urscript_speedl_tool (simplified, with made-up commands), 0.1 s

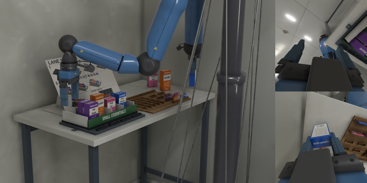R 328 514 2490, 2 100 -1, -24 0 -97, 52. L -269 464 1664, 0 100 0, 26 0 97, 94. Base. Camera 640, 0 25 97, 100 0 0

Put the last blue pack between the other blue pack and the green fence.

right: speedl(in_tool([-0.183, 0.201, -0.028, -0.02, 0.11, -1.40]), a=5)
right: rq_move(135)
left: speedl(in_tool([0.000, 0.000, 0.000, 0.00, 0.00, 0.00]), a=5)
left: rq_move(0)
set_base([0.000, 0.000, 0.00])
